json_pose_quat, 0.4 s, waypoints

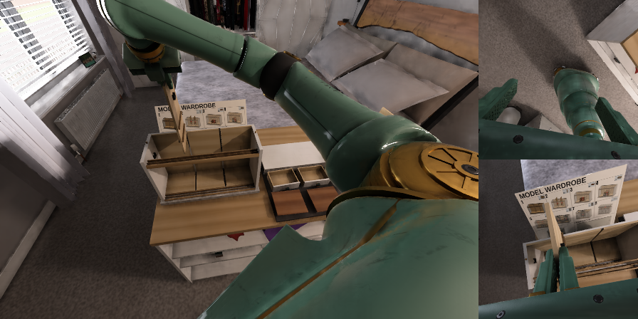R 593 -249 1261, 45 -30 -84, -56 -83 0, 6. L 390 269 1133, 0 0 -100, 0 -100 0, 110. Base. Head -43 46. Camera 94 -55 1482, 51 -47 -72, -68 -73 0
{"right": {"position": [0.593, -0.249, 1.261], "rotation": [0.083, 0.917, -0.280, 0.273], "gripper": 0.006}, "left": {"position": [0.390, 0.269, 1.133], "rotation": [0.001, 1.000, 0.000, 0.001], "gripper": 0.110}, "base": [0.000, 0.000, 0.000], "head": [-0.749, 0.806]}

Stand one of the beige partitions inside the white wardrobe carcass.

{"right": {"position": [0.597, -0.251, 1.104], "rotation": [0.079, 0.916, -0.281, 0.274], "gripper": 0.000}, "head": [-0.747, 0.807]}
